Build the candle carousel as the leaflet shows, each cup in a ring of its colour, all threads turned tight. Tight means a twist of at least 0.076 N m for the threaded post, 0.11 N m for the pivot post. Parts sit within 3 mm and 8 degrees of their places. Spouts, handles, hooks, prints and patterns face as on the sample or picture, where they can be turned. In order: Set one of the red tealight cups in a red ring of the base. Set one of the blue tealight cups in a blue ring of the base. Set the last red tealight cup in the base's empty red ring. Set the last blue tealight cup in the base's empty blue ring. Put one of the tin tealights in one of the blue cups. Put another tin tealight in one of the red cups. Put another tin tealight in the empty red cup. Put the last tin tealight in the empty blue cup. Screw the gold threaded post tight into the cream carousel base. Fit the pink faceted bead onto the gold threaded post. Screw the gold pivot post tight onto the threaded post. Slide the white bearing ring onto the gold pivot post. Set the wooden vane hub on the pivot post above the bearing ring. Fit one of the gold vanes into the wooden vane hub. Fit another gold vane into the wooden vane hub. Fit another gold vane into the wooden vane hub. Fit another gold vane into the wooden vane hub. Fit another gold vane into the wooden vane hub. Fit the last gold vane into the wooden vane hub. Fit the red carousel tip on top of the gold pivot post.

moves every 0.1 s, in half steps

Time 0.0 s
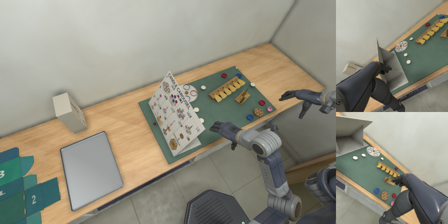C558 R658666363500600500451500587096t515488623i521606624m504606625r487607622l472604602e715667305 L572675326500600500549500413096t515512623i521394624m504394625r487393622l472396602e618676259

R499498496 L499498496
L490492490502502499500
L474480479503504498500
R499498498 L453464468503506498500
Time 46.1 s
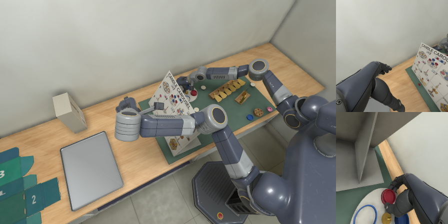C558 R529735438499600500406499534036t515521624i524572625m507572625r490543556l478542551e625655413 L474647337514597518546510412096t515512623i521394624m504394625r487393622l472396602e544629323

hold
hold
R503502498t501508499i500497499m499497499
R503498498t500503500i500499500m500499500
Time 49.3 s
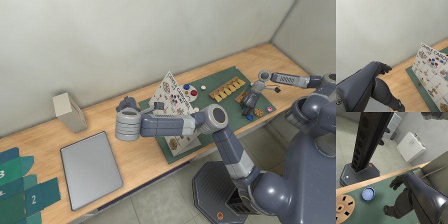C558 R637724393499600500456500410052t515513624i523581625m506581625r490540566l478539560e712655392 L474647337514597518546510412096t515512623i521394624m504394625r487393622l472396602e543629323

R570514470500480497500e531496462
R552518476499486498500e523500470
R532516486499492498500e511500484
R515510494
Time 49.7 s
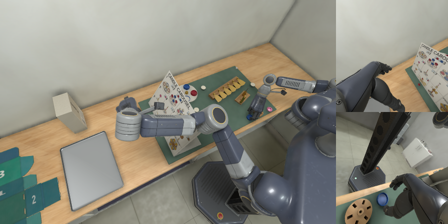C558 R647728389500600500464500407052t515513624i523581625m506581625r490540566l478539560e718655384 L474648338514597518546510412096t515512623i521394624m504394625r487393622l472396602e543629323

R505504496
hold
R500500497
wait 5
R499500498
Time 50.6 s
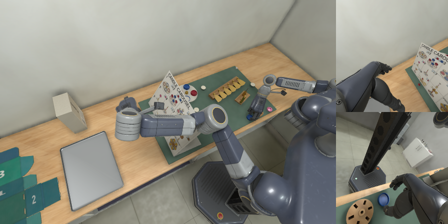C558 R647728389500600500464500407052t515513624i523581625m506581625r490540566l478539560e718655384 L474647338514597518546510412096t515512623i521394624m504394625r487393622l472396602e543629323

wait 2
R500498497
hold
R502506499
R501522502500498500500
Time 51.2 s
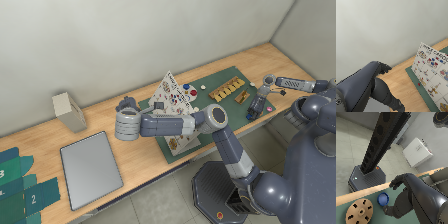C558 R647728389500600500464500407052t515513624i523581625m506581625r490540566l478539560e718655384 L474647338514597518546510412096t515512623i521394624m504394625r487393622l472396602e543629323

R502532503
R503534500501498502500
R502526499
R500516497
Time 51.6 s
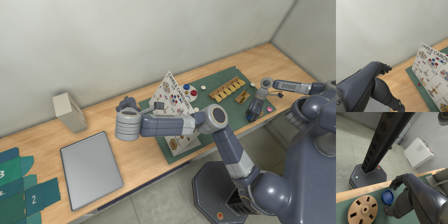C558 R647736389500600500466500406052t515513624i523581625m506581625r490540566l478539560e717660385 L474647338514597518546510412096t515512623i521394624m504394625r487393622l472396602e543629323

R502508499
hold
hold
hold
R499500498t500509500i500492500m500492500
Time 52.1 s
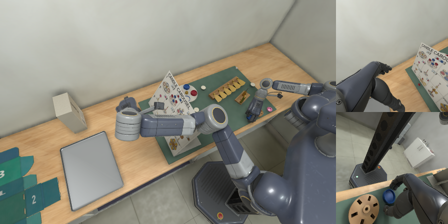C558 R647737390500600500466500406052t515513624i523581625m506581625r490540566l478539560e717660385 L474647338514597518546510412096t515512623i521394624m504394625r487393622l472396602e543629323

R499502498t500512500i500488500m500489500
Ri500489500m500489500
Rt501503499i500499500m500500501l500500499
Rt501507498i500499499m500500499r500500497l501501498
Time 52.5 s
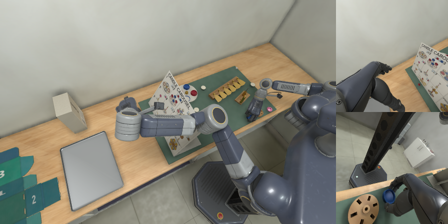C558 R647737390500600500466500406038t515520624i524573625m506573625r490540566l478539559e717661385 L474647337514597518546510412096t515512623i521394624m504394625r487393622l472396602e543629323

R502498499t501511498i500498499m500499499l501500497
R500490497t501509498i499496499m500497498r500500497l501501497e498490504
R496482498t501509499i499494500m500495499r500500497e496482508
R482474503500502500500i499493499m500494499r500500497l501500498e491490514
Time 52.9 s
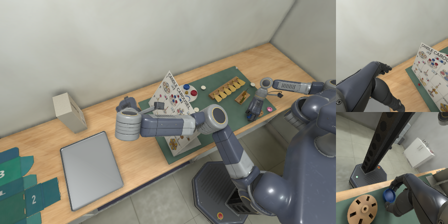C558 R646735390500600500465500406036t515522624i523574625m506573625r490540562l479540556e717659386 L474647338514597518546510412096t515512623i521394624m504394625r487393622l472396602e543629323

R466470508500504500500r500500497l500500498e484494525
R444474515500506500500t501510498r500500497l500500498e465502544
R424480522500508500500e449508558
R410486527500510500500m500496499r500501497l500501498e436510565
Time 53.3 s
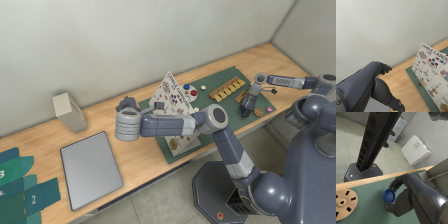C558 R632730394500600500461500408036t515522624i523573625m506572625r491540559l479540554e710658394 L474648337514597518546510412096t515512623i521394624m504394625r487393622l472396602e543629323

R403488528500512500500e432510563
R402488529501516502500e426508558
R402490529501516502500t500511498r499501499l500501498e424508552
R402490529501516502500e420504547
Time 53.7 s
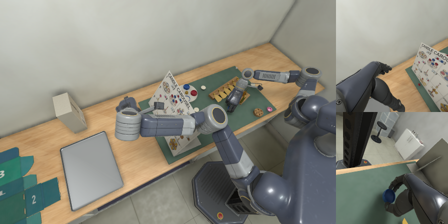C558 R610728401500600500451500413036t515522624i523573625m506572625r490542557l478541551e694660407 L474647338514597518546510412096t515512623i521394624m504394625r487393622l472396602e543629323

R402492529501518502500e418506541
R402494529501518502500r500502499e421508534
R400494530501518502500e417508530
R402494529501516502500e418504524
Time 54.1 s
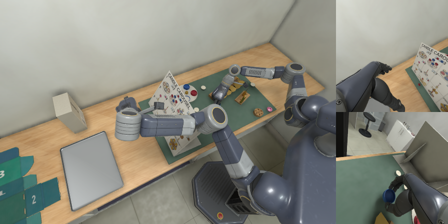C558 R588726408500600500439500421036t514522624i523573625m506572625r490543556l478542551e677661415 L474647338514597518546510412096t515512623i521394624m504394625r487393622l472396602e543629323

R402496529501516502500e414502519
R402498529501516502500e412506513
R401498532501516502500e410508507
R403500530502516499500e406506501
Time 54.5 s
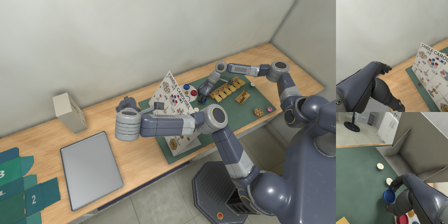C558 R565726416500600499430500429036t514522624i523573625m506572625r490543556l478542551e657662419 L474648338514597518546510412096t515512623i521394624m504394625r487393622l472396602e544629323

R403500528502514499500e401506494
R408504527501512502500e403508488
R418506524501510502500e407510482
R439510518501506502500e427514480
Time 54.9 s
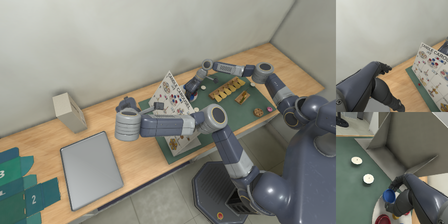C558 R546728421501600499424500435036t514522624i523573625m506572625r490543556l478542551e636664416 L474648337514597518546510412096t515512623i521394624m504394625r487393622l472396602e544629323

R458516514501504502500e443516480
R479516508e466512485
R494512502e484508492
R500506500t502510498
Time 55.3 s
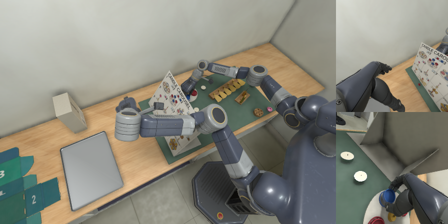C558 R541731423500600499423500436036t514522624i523573625m506572625r490543556l478542551e629666413 L474648337514597518546510412096t515512623i521394624m504394625r487393622l472396602e544629323

hold
hold
hold
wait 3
R503496498
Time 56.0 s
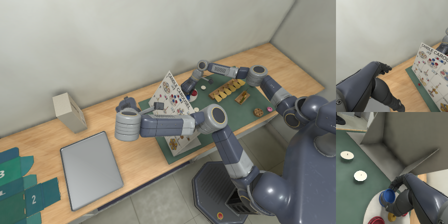C558 R541731423500600500423500436036t515522624i523573625m506572625r490543556l478542551e629666413 L474647337514597518546510412096t515512623i521394624m504394625r487393622l472396602e544629323

hold
hold
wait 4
R501506502
R502512503
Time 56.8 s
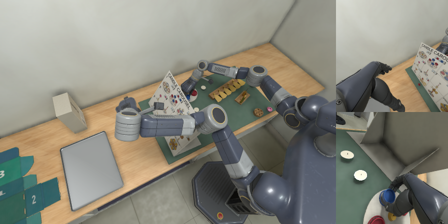C558 R541732424500600500423500436036t515522624i523573625m506572625r490543556l478542551e628666413 L474647337514597518546510412096t515512623i521394624m504394625r487393622l472396602e544629323

R501514502
R503512500
R502512499
R502512499
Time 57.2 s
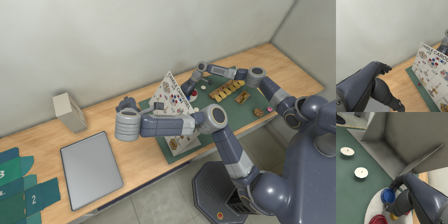C558 R541735424500600499423500436036t515521624i523573625m506572625r490543556l478542551e628668413 L474647337514597518546510412096t515512623i521394624m504394625r487393622l472396602e544629323

hold
Rt499511498
hold
R503504498502500499500
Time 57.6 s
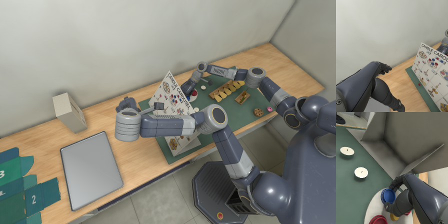C558 R541735424500600500423499436036t515521624i523573625m506572624r490543556l478542551e627669412 L474647337514597518546510412096t515512623i521394624m504394625r487393622l472396602e544629323

hold
hold
R503502500t499508499i500496500m500497500
R503500500t500503500i500499500m500499500
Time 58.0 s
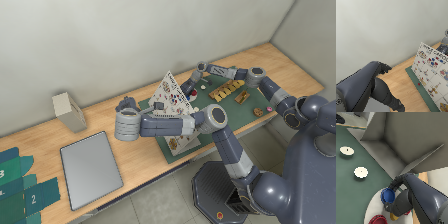C558 R541735424500600500423500436036t515521624i524573625m506572624r490543556l478542551e628669412 L474648337514597518546510412096t515512623i521394624m504394625r487393622l472396602e544629323

Rt500499500i500501500m500501500
R503498498t500498500i500502500m500502500
R503490498t500497500i500503500m500504500
R504478495t500496500i500504500m500504500
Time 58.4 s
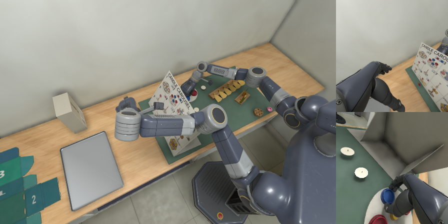C558 R541734424500600500423500436042t515518624i524576625m506575624r490543556l478542551e628668413 L474648338514597518546510412096t515512623i521394624m504394625r487393622l472396602e544629323

R511466484i500503500m500503500r500499501l500499501
R520458470t500497500m500502501r500500503e534476515
R533460450i500501500m500502501r500499504l500499504e552470519
R542468436r500498507e563472518
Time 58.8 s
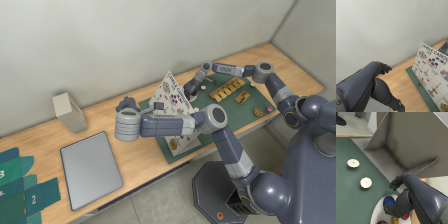C558 R547726416500600501423500436048t515515624i524578625m506578625r490543559l478540553e636663416 L474648337514597518546510412096t515512623i521394624m504394625r487393622l472396602e544629323

R548480427l501499506e558478514
R546490428500502500500r500500503e554486509
R538502441r500500502l501499504e539490506
R528512457r500500502l500500502
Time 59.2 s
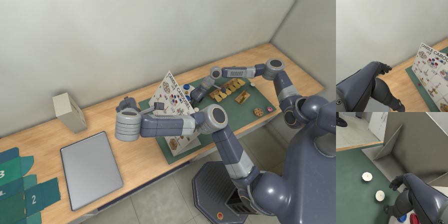C558 R555725403500600501423501437048t515515624i524578625m506578625r490541564l479539559e649659419 L474648337514597518546510412096t515512623i521394624m504394625r487393622l472396602e544629323

R515514474
R506512488r500499501
R503508498r500499501
hold
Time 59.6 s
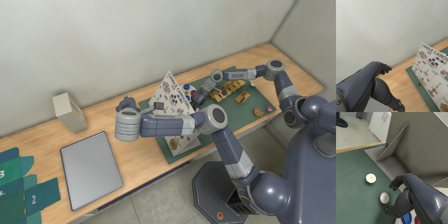C558 R557727400500600501423500437048t515515624i524578625m506578625r490540566l478539559e650660419 L474647337514597518546510412096t515512623i521394624m504394625r487393622l472396602e543629323

hold
R500498497
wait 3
R502514499
R502528499
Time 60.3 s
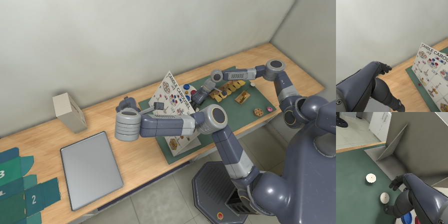C558 R557729400500600501423500437048t515515624i524578625m506578625r490540566l479539559e650661419 L474647337514597518546510412096t515512623i521394624m504394625r487393622l472396602e544629323

R500532497500498500500
R500528497498498501500
R503520498
R503512498
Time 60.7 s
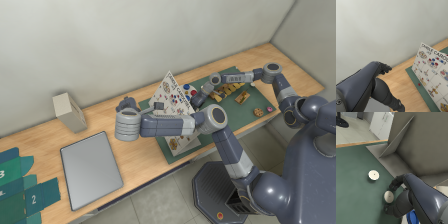C558 R557735400500600500423499436048t515515624i524578625m506578625r490540566l479539559e650665418 L474648337514597518546510412096t515512623i521394624m504394625r487393622l472396602e544629323

R502504499
hold
hold
hold
R502500499t500509500i500492500m500491500e493494500
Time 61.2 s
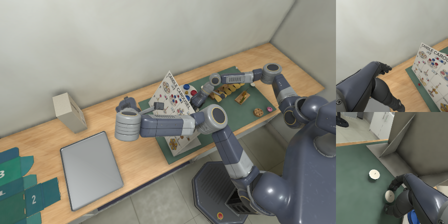C558 R557736400500600500423500436048t515515624i524578625m506578625r490540566l479539559e650666418 L474647337514597518546510412096t515512623i521394624m504394625r487393622l472396602e544629323

R502502499t500512500i500488500m500488500
Rt500512500i500489500m500489500
R500500497t501504499i500498500m500498499r500500499
Rt501507498i499498499m500498498r500500497l500500498
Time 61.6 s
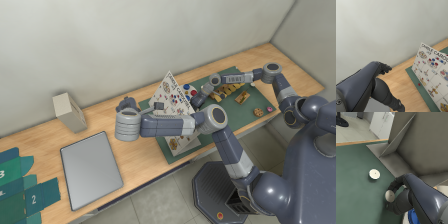C558 R557736400500600500423500436030t515523625i524569626m506569626r490540566l479539559e649665418 L474647337514597518546510412096t515512623i521394624m504394625r487393622l472396602e544629323

R502498499t501511497i499497499m500497498l501500497
R502488499t501510498r500500497
R498478501t500510498i499494499m500495499r500500497l501501498
R491466512m500494499r500500497l501500498
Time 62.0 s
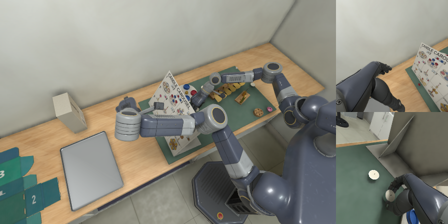C558 R556734401500600500423500436029t515525624i524570625m506569625r490540562l479540556e650664418 L474648337514597518546510412096t515512623i521394624m504394625r487393622l472396602e544629323

R482458529r500500497l500500498
R469458548t501510498r500500497l500500498
R460466563e448488494
R454478569r500501498l500501498
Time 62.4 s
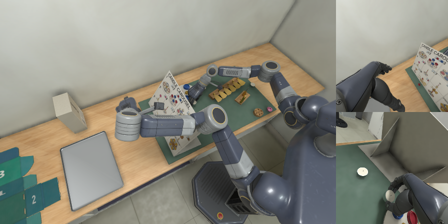C558 R550726411500600500423499436029t515525624i523569625m506569625r490540559l479540554e643661418 L474647337514597518546510412096t515512623i521394624m504394625r487393622l472396602e544629323

R455490566
R467504552
R479514536r499501498l500501498
R489516518
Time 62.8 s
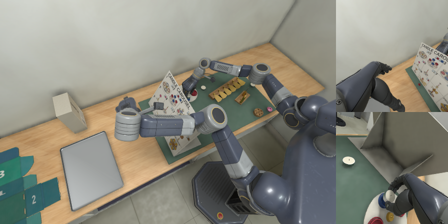C558 R542726423500600499423499436029t515525624i523569625m506569625r490541557l479541552e631664414 L474648337514597518546510412096t515512623i521394624m504394625r487393622l472396602e544629323

R498514507
Rr500502499
hold
hold
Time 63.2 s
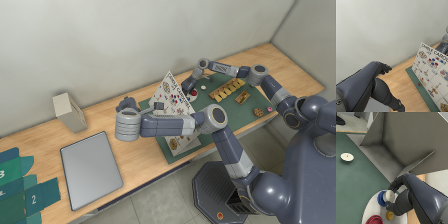C558 R541728424500600500423500436029t515525624i523569625m506569625r490543556l478542551e629665414 L474647337514597518546510412096t515512623i521394624m504394625r487393622l472396602e544629323

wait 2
R503504498
R504510495
R502512496
R503510498
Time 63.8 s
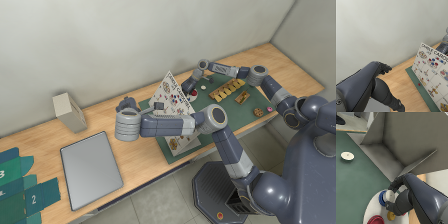C558 R542730424500600500423500436029t515525624i523569625m506569625r490543556l478542551e629666414 L474647337514597518546510412096t515512623i521394624m504394625r487393622l472396602e544629323

R503510498
R502512499
R500512497
R500510497e489502496
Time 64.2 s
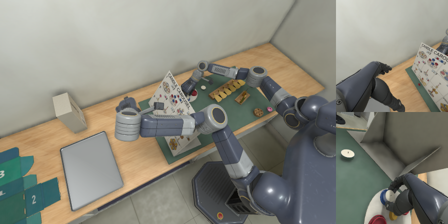C558 R542733424500600500423499436029t515525624i523569625m506568625r490543556l478542551e629668413 L474647337514597518546510412096t515512623i521394624m504394625r487393622l472396602e544629323

hold
hold
hold
hold
R503502498t500505499i500498500m500498500
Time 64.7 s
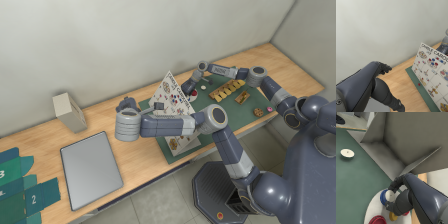C558 R541733424499600500423499436029t515524624i523569625m506568624r490543556l478542551e629668413 L474647337514597518546510412096t515512623i521394624m504394625r487393622l472396602e544629323

R503500498t500501500i500501500m500500501
Rt500499500i500502500m500502500
R503498498t500498500i500503500m500503500
R503490498t500497500i500504500m500504500
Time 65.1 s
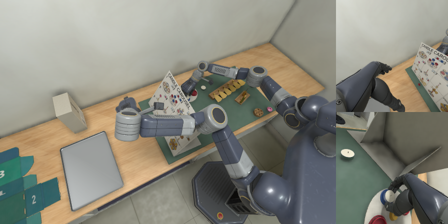C558 R542733424499600500423499436033t515522624i524571625m506569625r490543556l478542551e629667413 L474648337514597518546510412096t515512623i521394624m504394625r487393622l472396602e544629323

R504480499t500492500i500507500m500509500r500499502l500499501
R513468508t500493500i500506500m500508500r500497503l500498505
R526462518500502500500r500498506l500499504
R544466532500504500500t500499500i500502500r500499504l501498504
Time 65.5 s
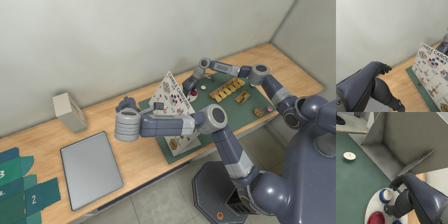C558 R544727426500600500423500436047t515515624i524578625m506578625r490540559l478540554e632665415 L474648337514597518546510412096t515512623i521394624m504394625r487393622l472396602e544629323

R561474544502506499500l501499504e545482514
R572480553500506500500r500500502l501499504e550484513
R579486558500506500500r500500502e550492510
R578496557500506500500r500500502e545500506
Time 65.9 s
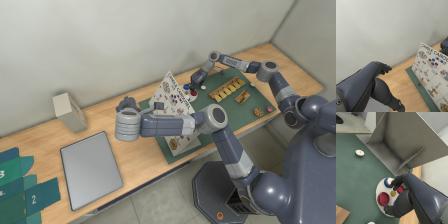C558 R559723438499600500420500440048t515515624i524579625m506579625r490540563l479539559e644661418 L474647337514597518546510412096t515512623i521394624m504394625r487393622l472396602e544629323

R572504553499506498500r500500502
R557510542499506498500r500500502l500500501
R542516529502504499500r500500502
R525516516
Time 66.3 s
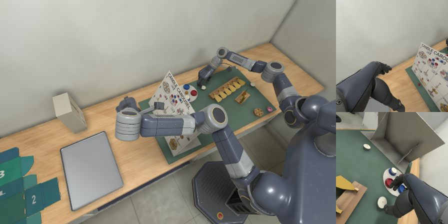C558 R572725448500600500418500443048t515515624i524579625m506579625r490540565l479539560e651663418 L474647338514597518546510412096t515512623i521394624m504394625r487393622l472396602e544629323

R511512504
R504506499
hold
hold
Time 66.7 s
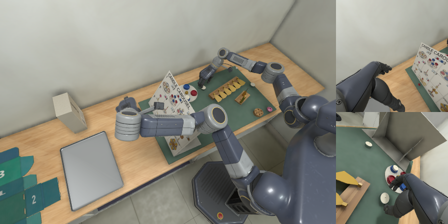C558 R574727449500600500418500443048t515515624i524579625m506579625r490540566l479539560e652664418 L474647338514597518546510412096t515512623i521394624m504394625r487393622l472396602e544629323

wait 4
R499498496
hold
hold
hold
R500514497
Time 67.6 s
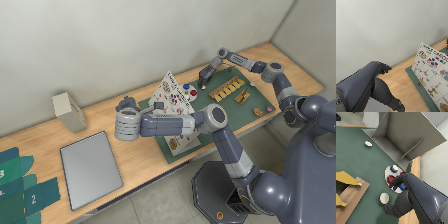C558 R573727449500600501418501443048t515515624i524579625m506579625r490540566l479539560e652664418 L474647338514597518546510412096t515512623i521394624m504394625r487393622l472396602e544629323

R499530498
R499534498498500501500
R499530498e485510496
R500520497e484508499
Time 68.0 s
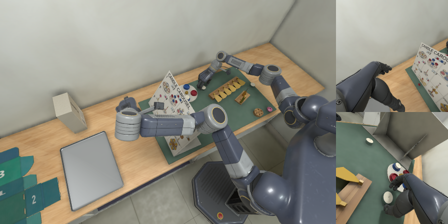C558 R573734449500600499418500443048t515515624i524579625m506579625r490540566l479539560e649668418 L474648338514597518546510412096t515512623i521394624m504394625r487393622l472396602e544629323

R502510499e489508498
R502504496
hold
hold
